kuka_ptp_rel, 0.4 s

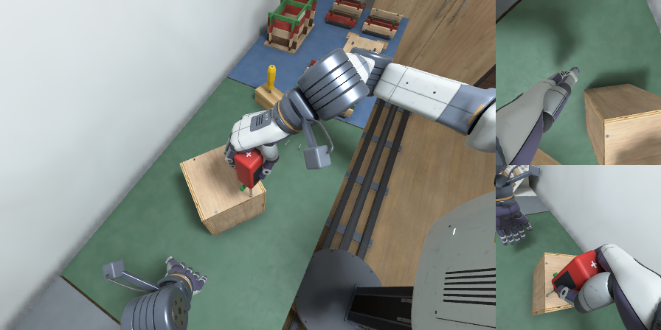R joints 72 26 -54 119 55 -98 53, 492 -17 352, 0 7 -100, 92 40 3, 30, tips 34 25 122, 18 75 125, 3 66 124, -12 67 122, -27 69 109. L joints 53 54 -57 106 80 -72 131, 541 156 200, 10 -88 -46, -20 -47 86, 29, tips 56 -104 74, 27 -143 97, 4 -153 102, -18 -145 97, -39 -120 88. Torso joints 798. Base. Camera 376 175 773, 26 -40 -88, -87 -49 -3

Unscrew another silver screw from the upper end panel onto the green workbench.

R: PTP_REL {A1 0.24, A2 -0.10, A3 0.14, A4 -0.07, A5 0.22, A6 -0.21, A7 0.02}
R: GRIP(15.4)
L: GRIP(30.0)
